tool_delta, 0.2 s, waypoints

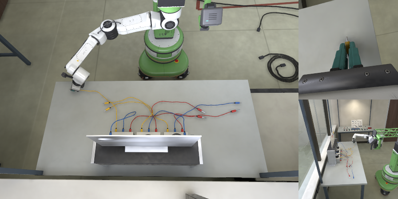R -567 1142 574, -58 82 3, 4 0 100, 10. Base. Camera 1181, -4 92 39, 100 4 0

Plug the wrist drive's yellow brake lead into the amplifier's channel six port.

R496481451507500490490 B500500500
